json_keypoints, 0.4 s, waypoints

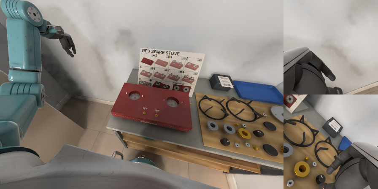R 348 -539 1002, 0 0 -100, 100 1 0, 12, tips 15 28 124, 15 66 125, 6 43 74. L 545 514 1120, 0 0 -100, -95 -30 0, 9, tips 15 -30 124, 15 -63 126, 6 -44 74. Base. Head 13 51. Camera 130 17 1392, 61 14 -78, 23 -97 0
{"right": {"points": [348.3, -539.2, 1122.2, 332.3, -539.4, 1002.2, 364.3, -539.0, 1002.2], "thumb": [15.2, 27.8, 124.0], "index": [15.4, 66.1, 125.4], "middle": [6.1, 43.5, 74.3]}, "left": {"points": [545.2, 513.5, 1240.0, 531.8, 509.6, 1120.0, 559.1, 518.3, 1120.0], "thumb": [14.8, -29.8, 124.4], "index": [15.3, -63.4, 125.6], "middle": [6.2, -43.7, 74.4]}, "base": [0.0, 0.0, 0.000], "head": [0.228, 0.897]}

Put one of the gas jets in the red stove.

{"right": {"points": [349.1, -539.4, 1030.2, 331.9, -539.7, 910.3, 364.1, -539.4, 910.0], "thumb": [14.5, 27.4, 124.8], "index": [14.7, 66.0, 125.6], "middle": [6.0, 43.6, 74.8]}, "left": {"points": [546.0, 513.7, 1146.9, 531.1, 509.4, 1027.0, 559.1, 518.3, 1026.8], "thumb": [14.8, -29.2, 124.5], "index": [14.8, -63.8, 125.8], "middle": [6.2, -43.6, 74.4]}, "base": [0.0, -0.1, 0.000]}
